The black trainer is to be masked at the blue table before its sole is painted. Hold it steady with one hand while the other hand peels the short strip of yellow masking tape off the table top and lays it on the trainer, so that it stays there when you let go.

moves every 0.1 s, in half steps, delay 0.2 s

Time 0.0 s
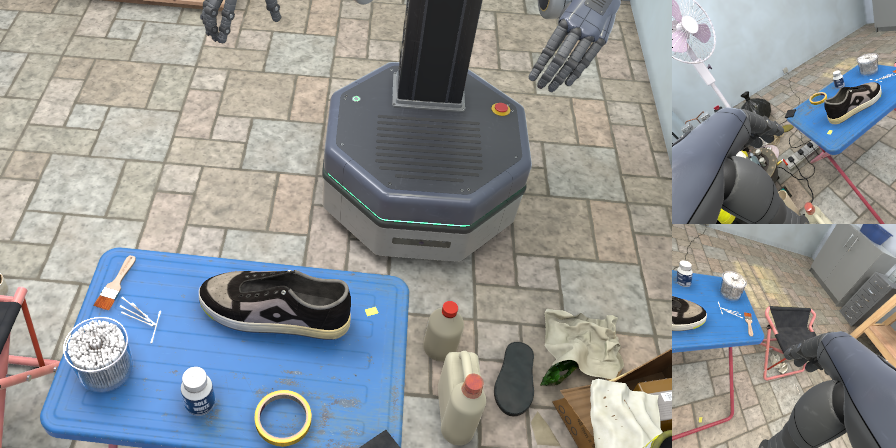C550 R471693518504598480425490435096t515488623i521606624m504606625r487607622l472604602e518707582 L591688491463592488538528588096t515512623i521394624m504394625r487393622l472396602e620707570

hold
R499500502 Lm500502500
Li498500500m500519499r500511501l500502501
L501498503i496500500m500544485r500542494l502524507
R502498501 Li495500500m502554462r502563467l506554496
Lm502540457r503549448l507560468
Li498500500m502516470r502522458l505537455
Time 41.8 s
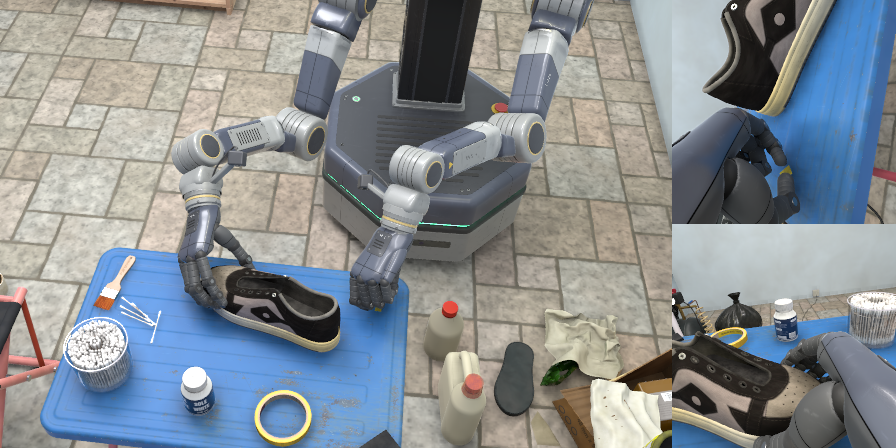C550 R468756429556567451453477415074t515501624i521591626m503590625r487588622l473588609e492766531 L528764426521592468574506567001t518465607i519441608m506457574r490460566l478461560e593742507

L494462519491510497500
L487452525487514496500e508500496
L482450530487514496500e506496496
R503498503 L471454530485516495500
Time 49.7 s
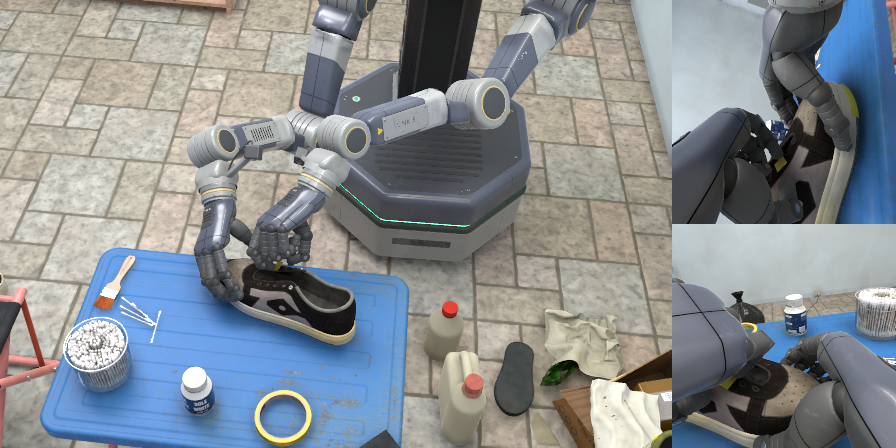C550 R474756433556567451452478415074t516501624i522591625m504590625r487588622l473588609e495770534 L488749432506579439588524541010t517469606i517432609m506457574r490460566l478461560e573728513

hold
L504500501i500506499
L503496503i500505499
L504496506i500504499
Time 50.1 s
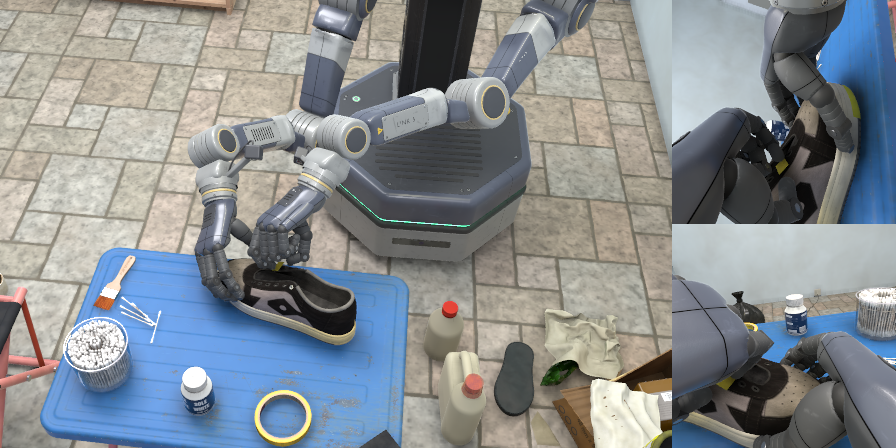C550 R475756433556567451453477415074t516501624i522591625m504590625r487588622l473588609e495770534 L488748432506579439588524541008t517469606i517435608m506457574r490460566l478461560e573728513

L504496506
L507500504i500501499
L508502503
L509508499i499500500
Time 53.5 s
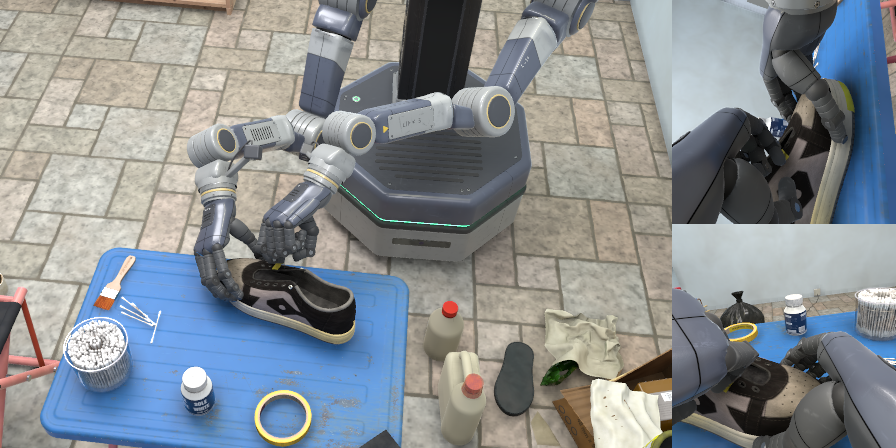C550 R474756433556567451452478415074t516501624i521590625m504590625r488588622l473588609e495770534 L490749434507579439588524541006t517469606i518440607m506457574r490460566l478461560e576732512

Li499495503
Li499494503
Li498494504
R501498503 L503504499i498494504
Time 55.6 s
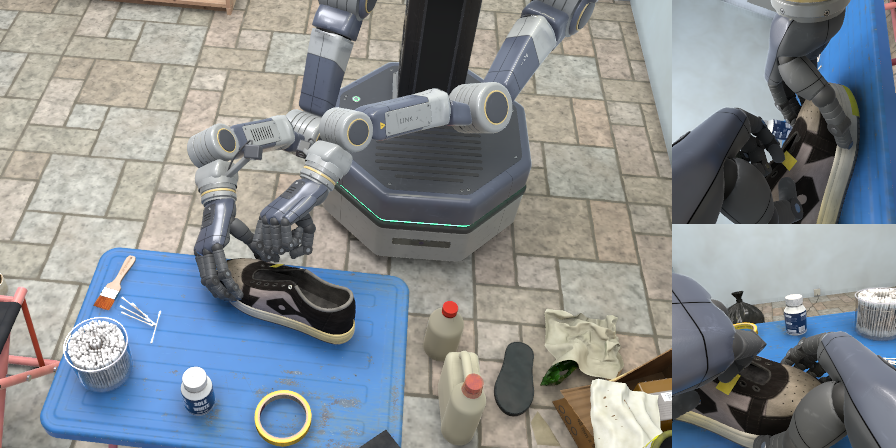C550 R474756433556567451453478415074t516502624i521591625m504591625r488589621l473588609e495770534 L489747434507579440588524541008t517469606i518436608m506457574r490460566l478461560e575730513

L504510495
L504508495
hold
hold
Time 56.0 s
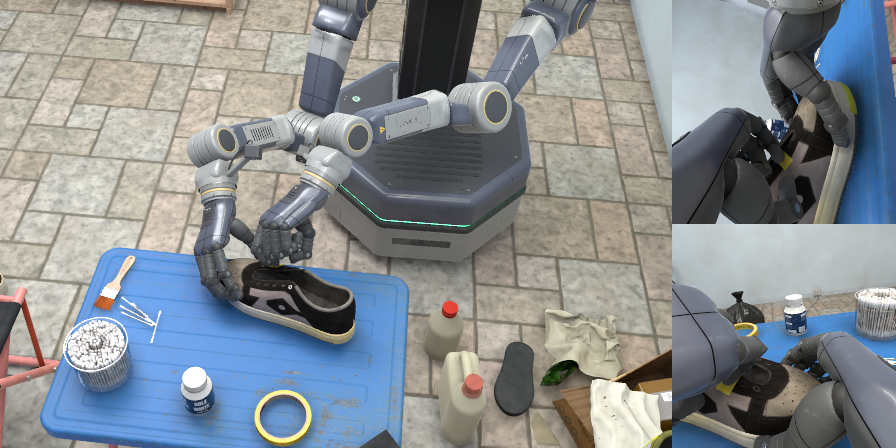C550 R474756433556567451453478415074t516502624i521591625m504591625r487589621l473588609e495770534 L489749433506579439588524541007t517469606i518437607m506457574r490460566l478461560e575730513

hold
hold
Li499499502
hold
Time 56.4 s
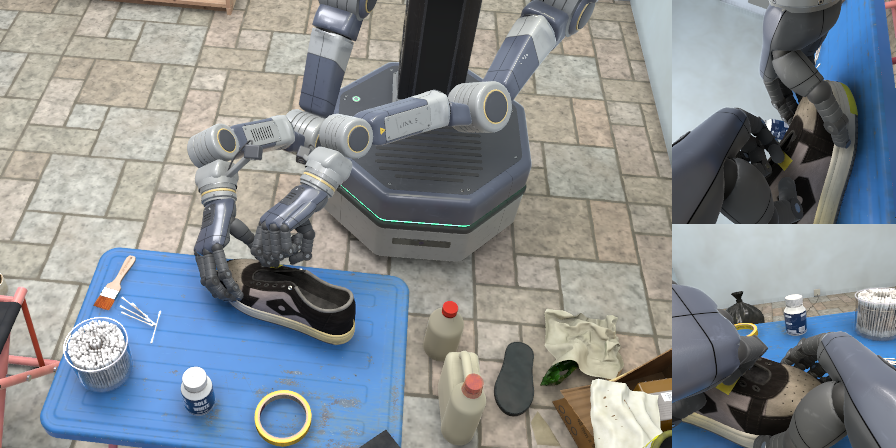C550 R474756433556567451452477415074t516502624i521591625m504591625r487589621l473588609e495770534 L489749433506579439588525541007t517469606i518437607m506457574r490460566l478461560e574730513

Li499498502
hold
hold
L505492510
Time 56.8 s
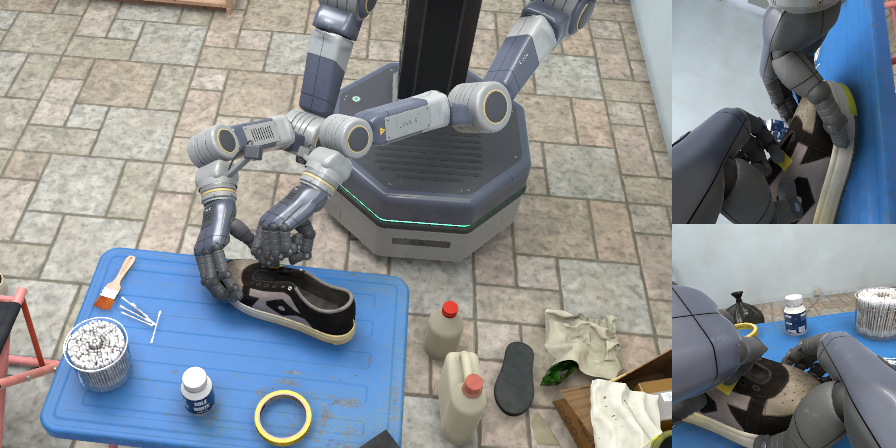C550 R474756433556567451452478415074t516502624i521591625m504591625r487589621l473588609e495770534 L489749433506579439588524541007t517469606i518437607m506457574r490460566l478461560e574730513

L508482520
L523476531
L541476541i500501499e546540484
L554482541
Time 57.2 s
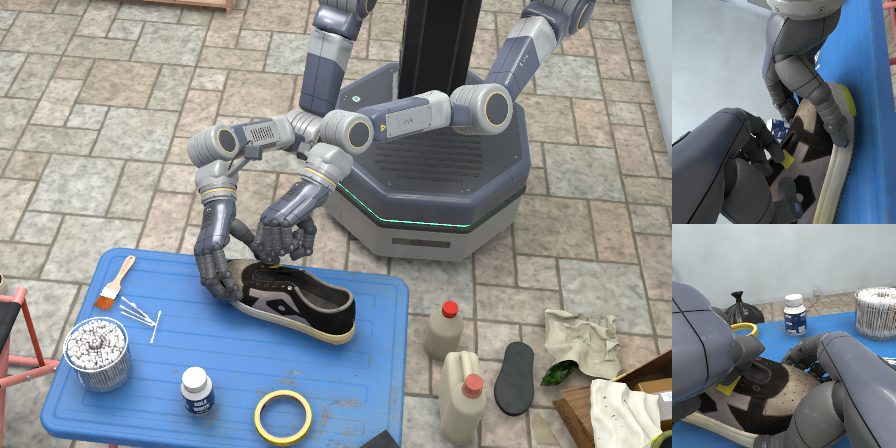C550 R474756433556567451452478415074t516502624i521591625m504591625r487589621l473588609e495770534 L490747435507579439588524541008t517469606i517435609m506457574r490460566l478461560e575731512

L559486539
L558488534
L555488531
L546490526
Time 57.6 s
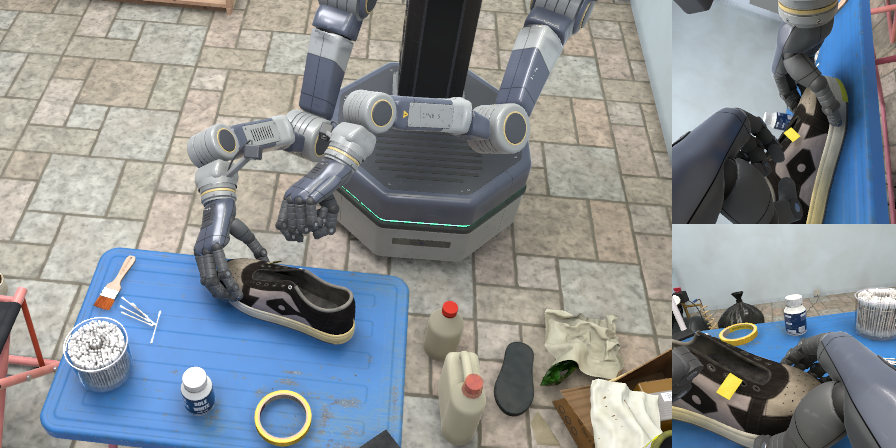C550 R474756433556567451452477415074t516502624i521591625m504591625r487589621l473588609e495770534 L500743443506579439588524541008t517469606i518436608m506457574r490460566l478461560e586741509

L537492521
L523496512
hold
hold
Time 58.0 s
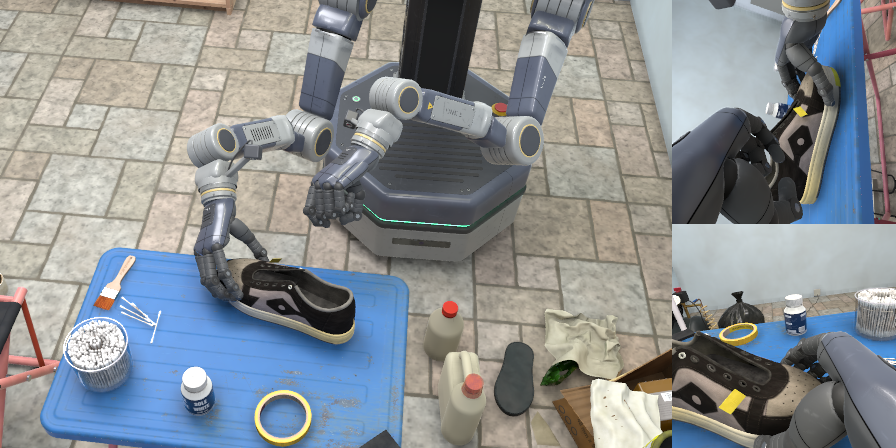C550 R474756433556567451453477415074t516502624i521591625m504591625r487589621l473588609e495770534 L510742449506579439588524541008t517469606i518436608m506457574r490460566l478461560e593747509

hold
L472530501500514494500
L444564503498528487500
L436576502497532484500
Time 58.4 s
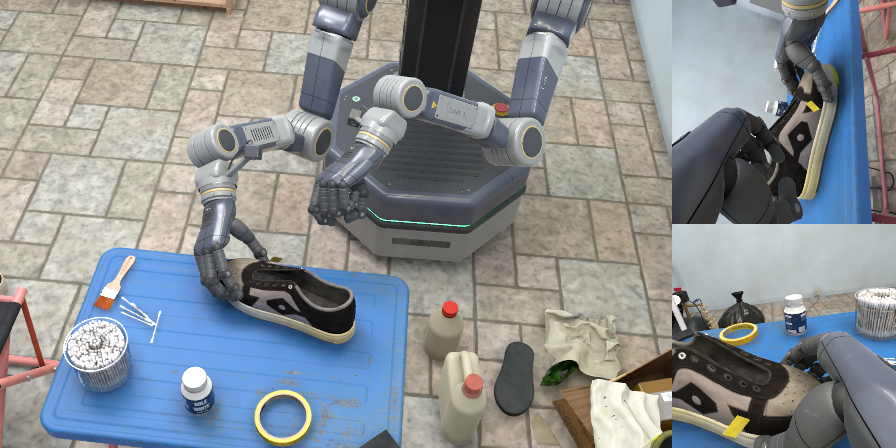C550 R474756433556567451453477415074t515502624i521591625m504591625r487589621l473588609e495770534 L511741449507579439588524541008t517469606i518436608m506457574r490460566l478461560e594747509

L440574503497534482500
L449562502497534482500
L458548501497532484500
L470532494496530486500
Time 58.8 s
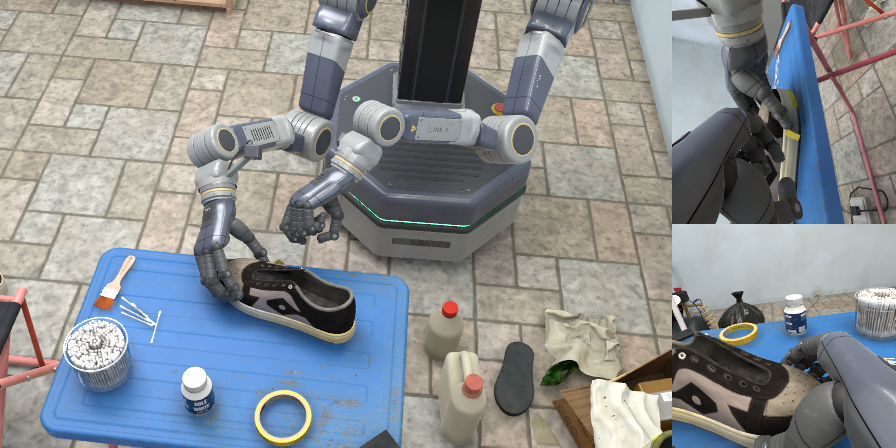C550 R474756433556567451453478415074t515502624i521591625m504591625r487589621l473588609e495770534 L498757450503578438597513520008t517469606i518436608m506457574r490460566l478461560e590747511

L482520492497528489500
L492508493498516493500
hold
hold
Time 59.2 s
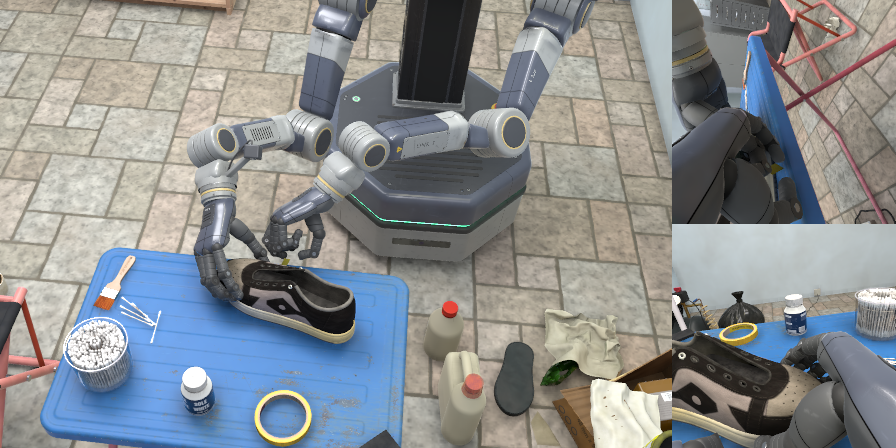C550 R474756433556567451453478415074t515502624i521591625m504591625r487589621l473588609e495770534 L491765448497577436600501497008t517469606i518436608m506457574r490460566l478461560e585743511

hold
hold
hold
hold
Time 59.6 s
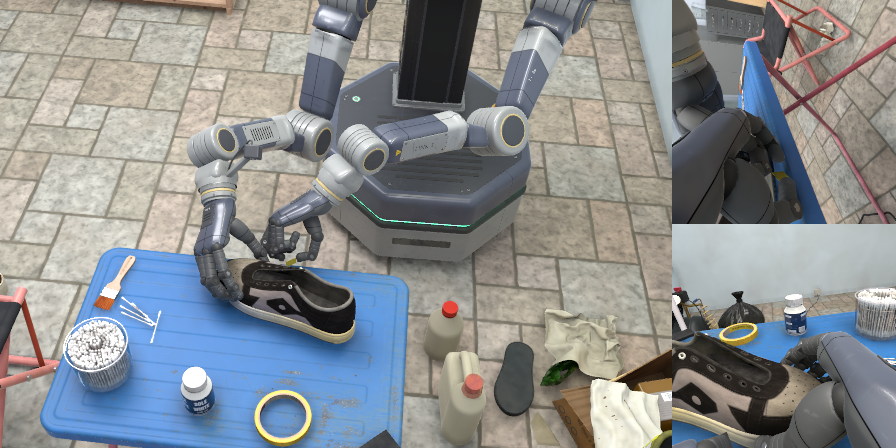C550 R474756433556567451453478415074t515502624i521591625m504591625r487589621l473588609e495770534 L490766448497577436600500495008t517469606i518436608m506457574r490460566l478461560e585742511

hold
hold
hold
Ri499491500r501496500
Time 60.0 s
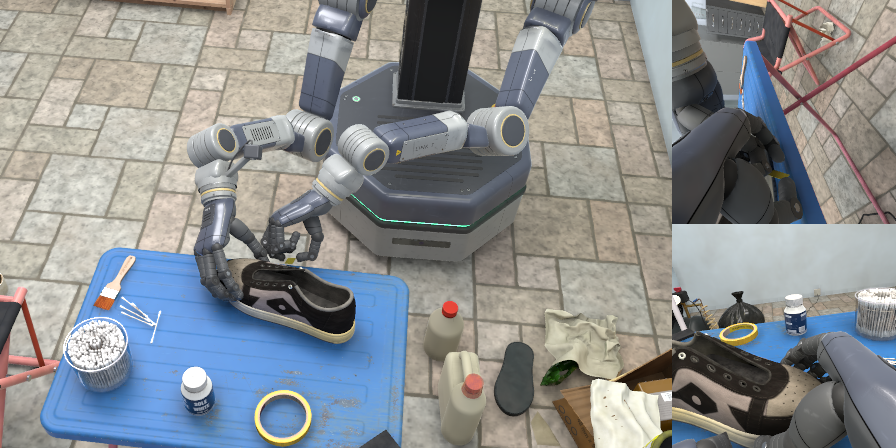C550 R474756433556567451453478415074t515502624i521591625m504591625r487589621l473588609e495770534 L490766448497577436600500495008t517469606i518436608m506457574r490460566l478461560e585742511

hold
hold
hold
hold
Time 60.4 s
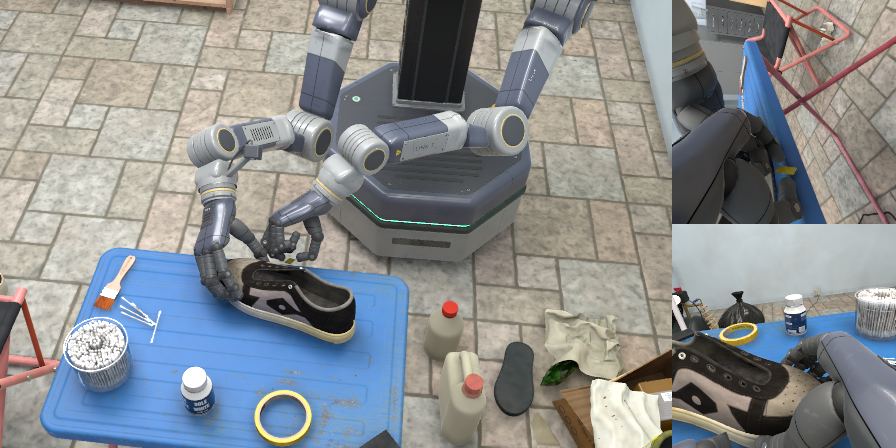C550 R474756433556567451453478415074t515502624i521591625m504591625r487589621l473588609e495770534 L490766448497577436600500495008t517469606i518436608m506457574r490460566l478461560e585742511

hold
hold
hold
hold
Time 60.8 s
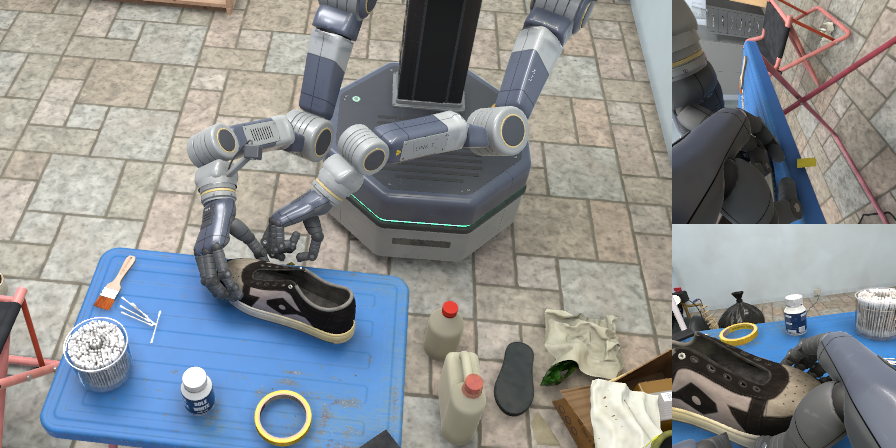C550 R474756433556567451453478415074t515502624i521591625m504590625r488588621l473588609e495770534 L490766448497577436600500495008t517469606i518436608m506457574r490460566l478461560e585742511

hold
hold
hold
Rt501514500
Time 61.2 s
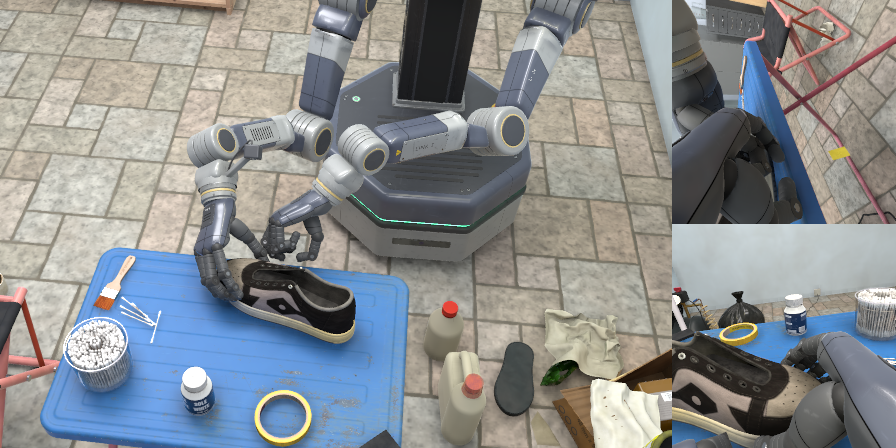C550 R474756433556567451453478415074t515502624i521591625m504590625r488588621l473588609e495770534 L490766448497577436600500495008t517469606i518436608m506457574r490460566l478461560e585742511

hold
hold
hold
hold
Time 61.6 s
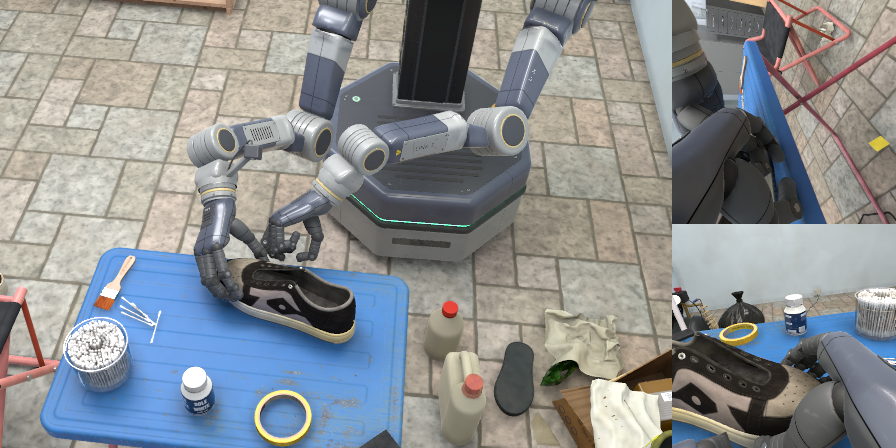C550 R474756433556567451453478415074t516501624i521590625m504590625r488588621l473588609e495770534 L490766448497577436600500495008t517469606i518436608m506457574r490460566l478461560e585742511

hold
hold
hold
hold
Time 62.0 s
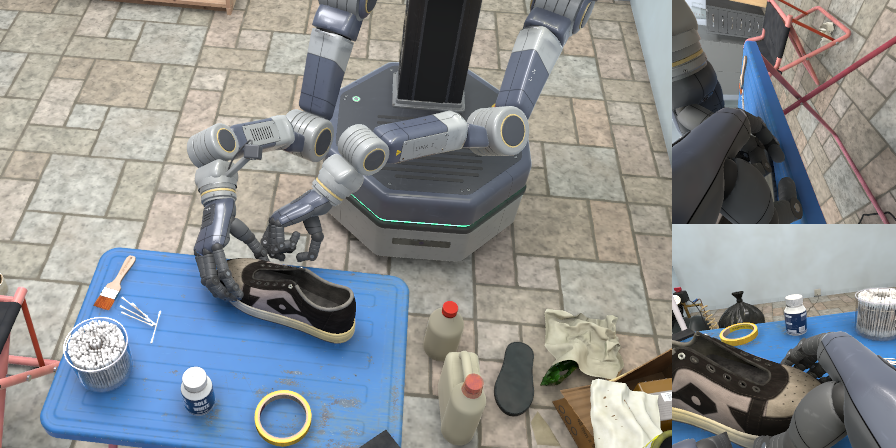C550 R474756433556567451453477415074t516501624i521590625m504590625r488588621l473588609e495770534 L490766448497577436600500495008t517469606i518436608m506457574r490460566l478461560e585742511

hold
hold
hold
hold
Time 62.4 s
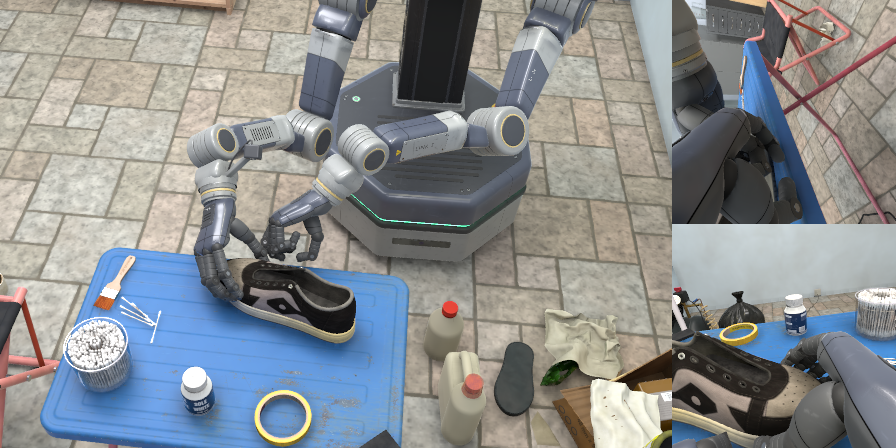C550 R474756433556567451453477415074t516501624i521590625m504590625r488588621l473588609e495770534 L490766448497577436600500495008t517469606i518436608m506457574r490460566l478461560e585742511

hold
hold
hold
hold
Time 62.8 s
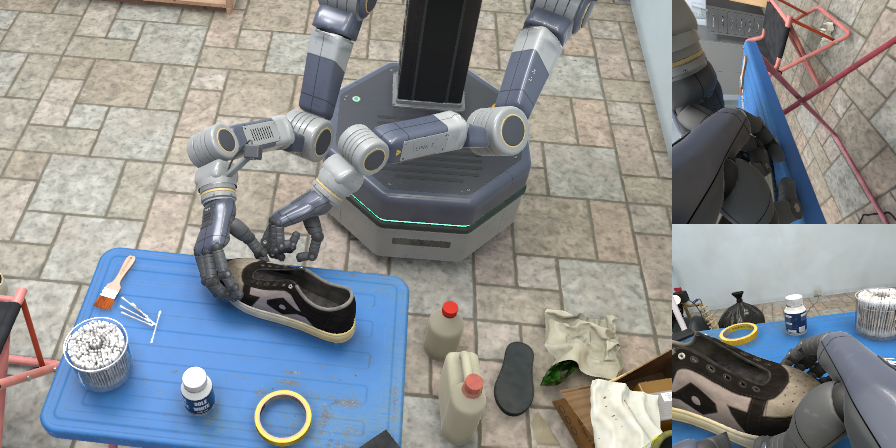C550 R474756433556567451453477415074t516501624i521590625m504590625r488588621l473588609e495770534 L490766448497577436600500495008t517469606i518436608m506457574r490460566l478461560e585742511

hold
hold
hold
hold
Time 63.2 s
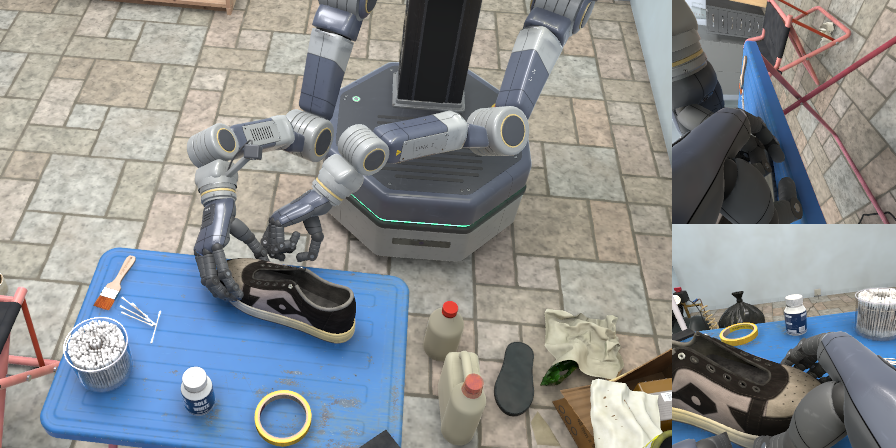C550 R474756433556567451453477415074t516501624i521590625m504590625r488588621l473588609e495770534 L490766448497577436600500495008t517469606i518436608m506457574r490460566l478461560e585742511

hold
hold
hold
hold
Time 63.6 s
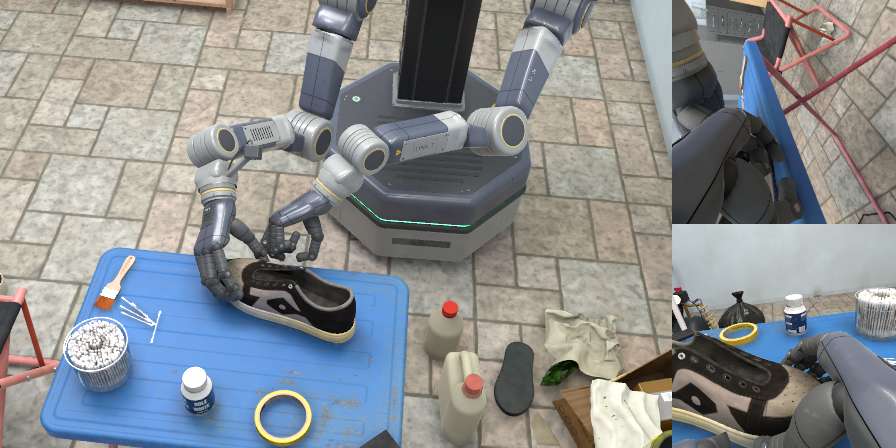C550 R474756433556567451453477415074t516501624i521590625m504590625r488588621l473588609e495770534 L490766448497577436600500495008t517469606i518436608m506457574r490460566l478461560e585742511

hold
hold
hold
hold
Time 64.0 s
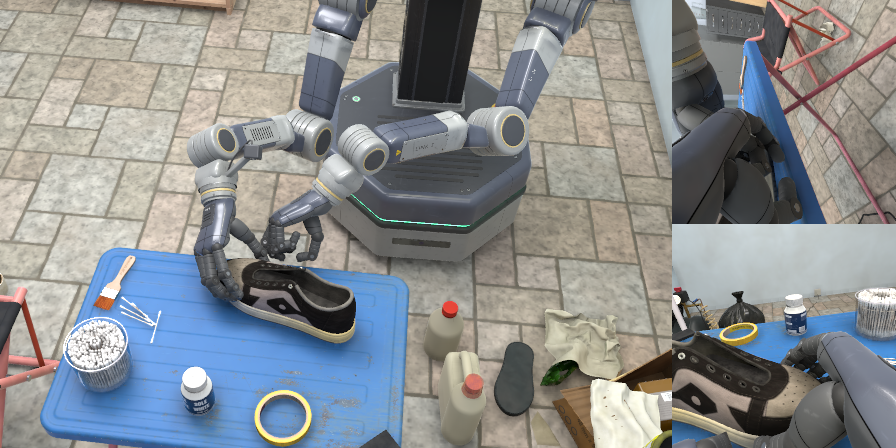C550 R474756433556567451453477415074t516501624i521590625m504590625r488588621l473588609e495770534 L490766448497577436600500495008t517469606i518436608m506457574r490460566l478461560e585742511

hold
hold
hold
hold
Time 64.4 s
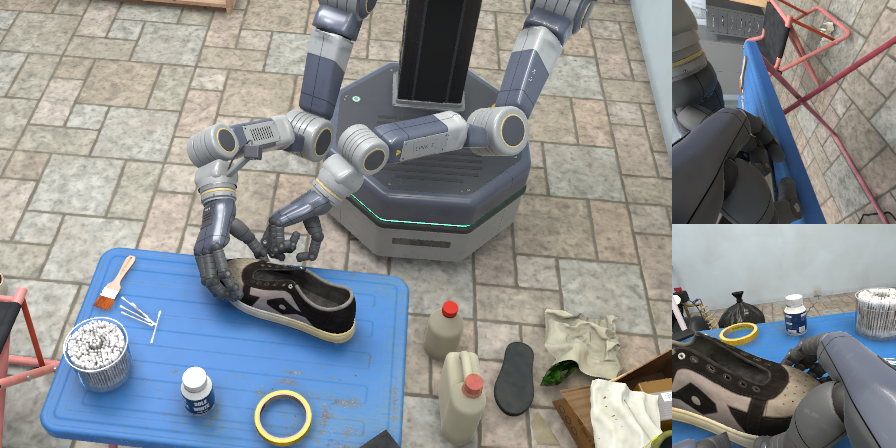C550 R474756433556567451453477415074t516501624i521590625m504590625r488588621l473588609e495770534 L490766448497577436600500495008t517469606i518436608m506457574r490460566l478461560e585742511

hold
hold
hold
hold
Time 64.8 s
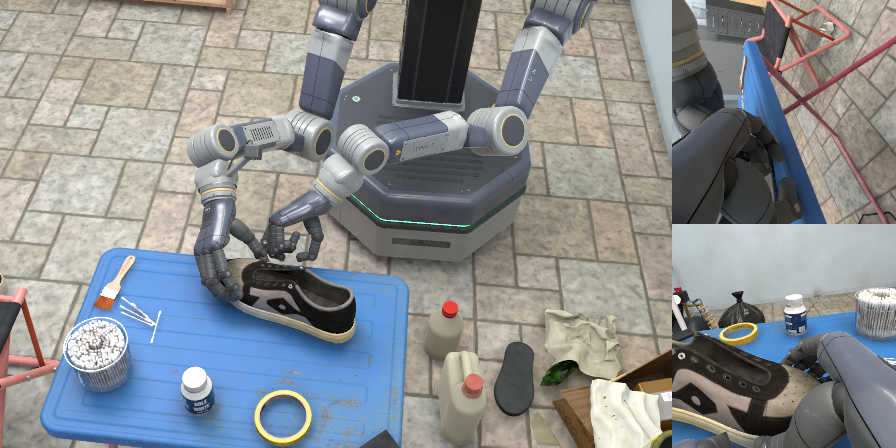C550 R474756433556567451453477415074t516501624i521590625m504590625r488588621l473588609e495770534 L490766448497577436600500495008t517469606i518436608m506457574r490460566l478461560e585742511

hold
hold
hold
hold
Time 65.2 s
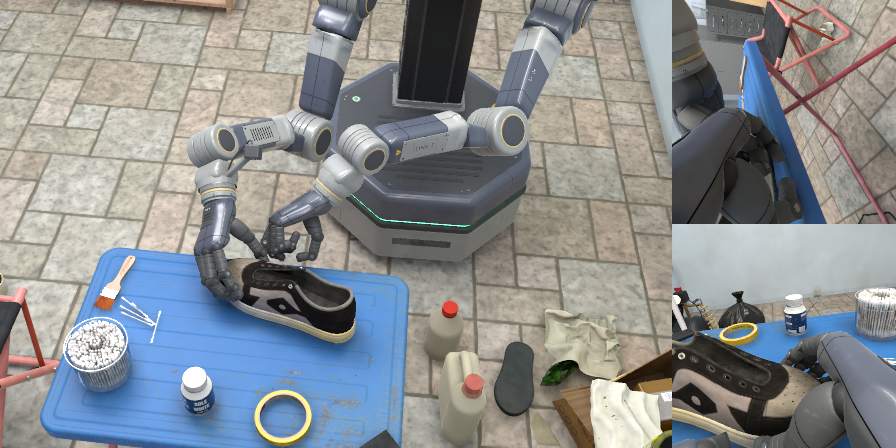C550 R474756433556567451453477415074t516501624i521590625m504590625r488588621l473588609e495770534 L490766448497577436600500495008t517469606i518436608m506457574r490460566l478461560e585742511

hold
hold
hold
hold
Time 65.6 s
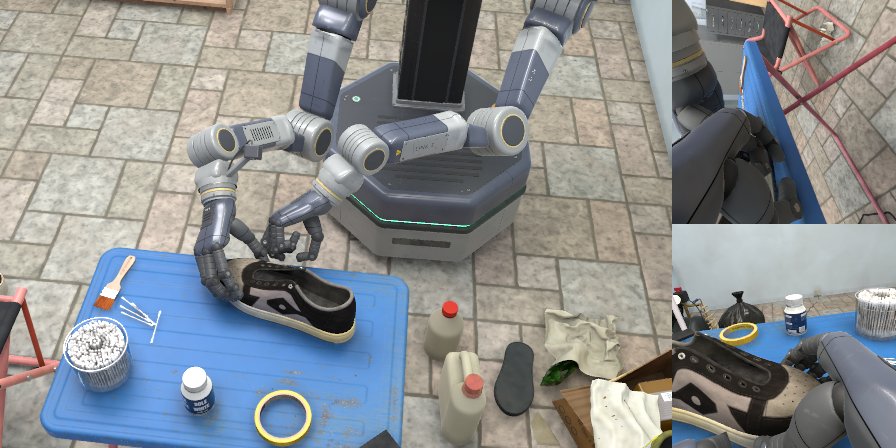C550 R474756433556567451453477415074t516501624i521590625m504590625r488588621l473588609e495770534 L490766448497577436600500495008t517469606i518436608m506457574r490460566l478461560e585742511

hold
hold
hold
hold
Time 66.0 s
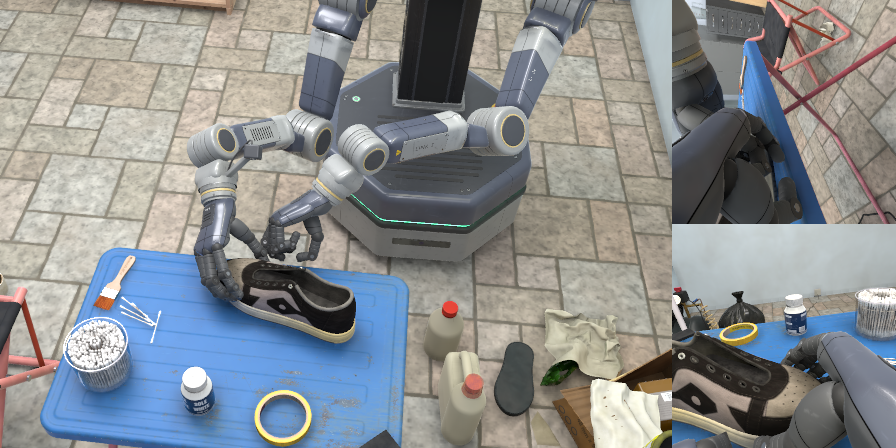C550 R474756433556567451453477415074t516501624i521590625m504590625r488588621l473588609e495770534 L490766448497577436600500495008t517469606i518436608m506457574r490460566l478461560e585742511

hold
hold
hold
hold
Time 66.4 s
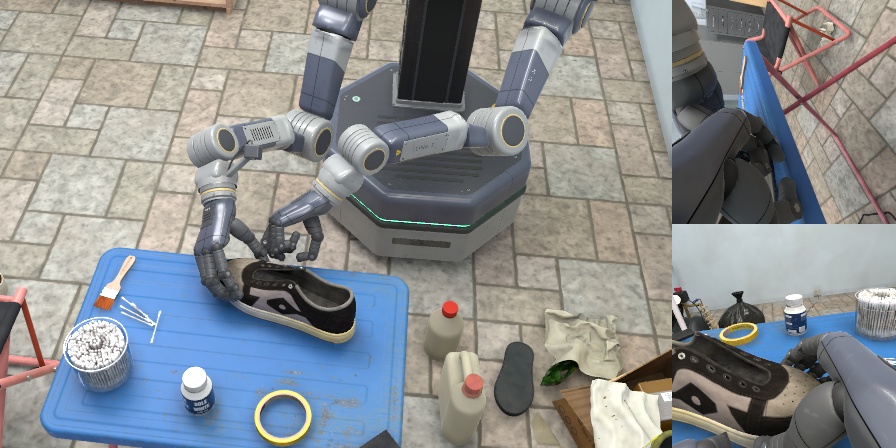C550 R474756433556567451453477415074t516501624i521590625m504590625r488588621l473588609e495770534 L490766448497577436600500495008t517469606i518436608m506457574r490460566l478461560e585742511

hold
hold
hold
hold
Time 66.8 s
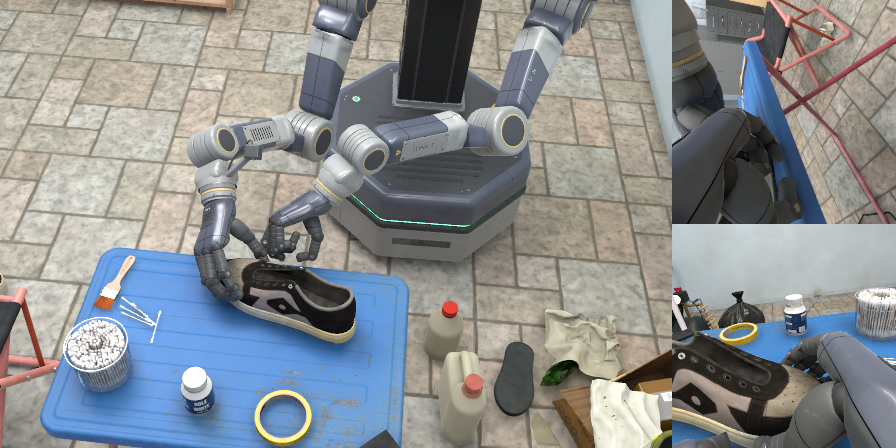C550 R474756433556567451453477415074t516501624i521590625m504590625r488588621l473588609e495770534 L490766448497577436600500495008t517469606i518436608m506457574r490460566l478461560e585742511

Rt501514501i500492501r499497500
hold
hold
Rt501512500i500494500 L515480505508494509500
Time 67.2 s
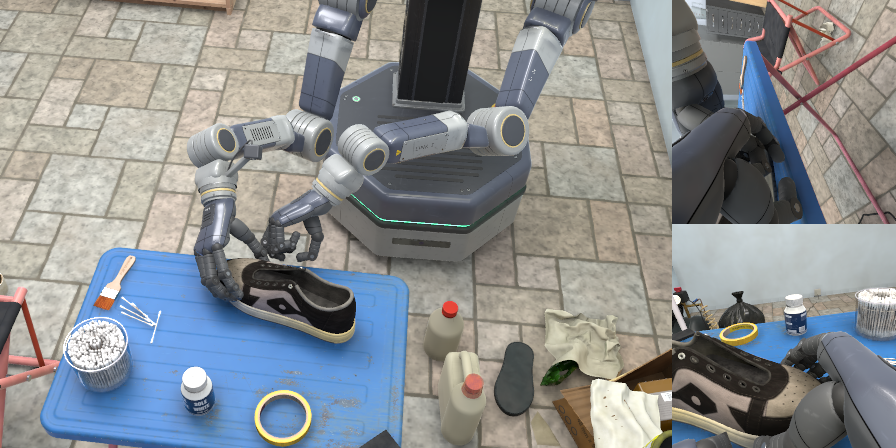C550 R474756433556567451453477415074t516501624i521590625m504590625r487588622l473588609e495770534 L490766448497577436600500495008t517469606i518436608m506457574r490460566l478461560e585742511

Rt500505500i500497500m500499500r500499500 L531460508515486518500
Rt500499500i500501500m500501500r500501500 L538454506518482521500
Rt500498500i500502500m500502500r500502500l500502500 L538456506518480521500
Rt500498500i500503500m500503500r500503500l500504500 L540456505518480521500e530510493
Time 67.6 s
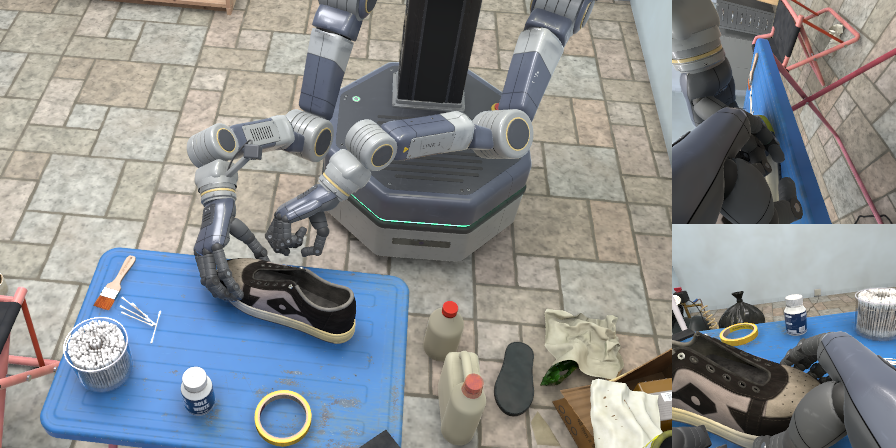C550 R474756433556567451453477415075t516501624i521591625m504590625r487588622l473588609e495770534 L493761449495580440600507500008t517469606i518436608m506457574r490460566l478461560e588744510

Rt500497500i500504500m500504500r500504500l501502500 L542456501518480521500
Rt499491500i500510500m500510500r500511500l500511495 L540456499518482521500
Rt499490499m500513500r501513500l500511495 L541458497518482521500
Ri500507499 L544458496518480521500
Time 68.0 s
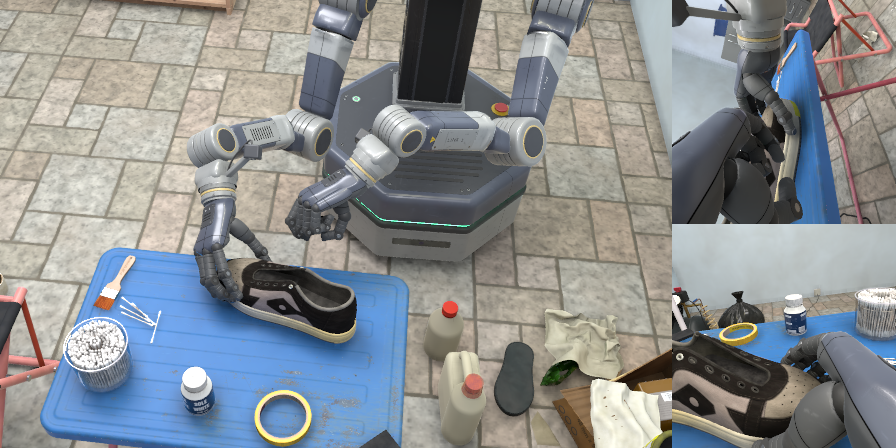C550 R474756433556567451453478415081t516497624i521594626m504594625r487591622l473591608e495770534 L502752450489586451596522517008t517469606i518436608m506457574r490460566l478461560e595747509

Ri500503499r501506500l499507496 L542458493518480521500
L540460488518482521500
R499496502r500502500 L537462485518482521500
R491484509 L532462481516482520500
